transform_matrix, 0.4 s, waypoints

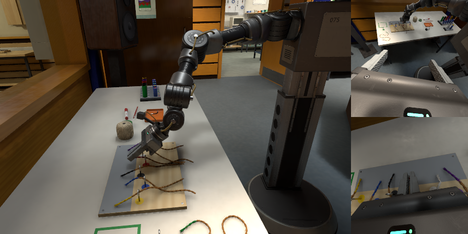R 453 -828 44, 16 -75 -65, -98 -21 1, 5. L 540 59 457, -21 -82 -53, -96 28 -7, 110. Camera 1092 -618 492, -91 -7 -42, -6 100 -2
right matrix: 0.141 -0.977 0.158 0.453 -0.632 -0.212 -0.745 -0.828 0.762 0.005 -0.648 0.044; gripper: 0.005
left matrix: -0.207 -0.956 -0.206 0.540 -0.497 0.284 -0.820 0.059 0.843 -0.067 -0.534 0.457; gripper: 0.110

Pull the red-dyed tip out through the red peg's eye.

right matrix: 0.160 -0.970 0.186 0.457 -0.636 -0.245 -0.732 -0.856 0.755 -0.001 -0.656 0.047; gripper: 0.000
